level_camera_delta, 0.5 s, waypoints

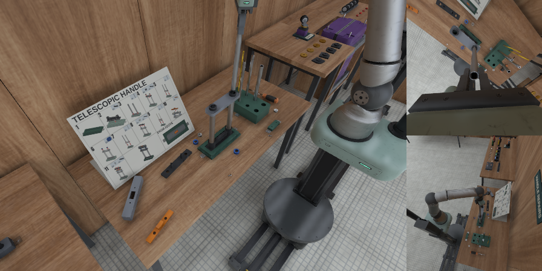R 134 384 864, 0 100 0, -2 0 100, 19. Base. Camera 1633, 0 74 67, 100 0 0

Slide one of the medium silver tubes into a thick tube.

R499683501500500500482
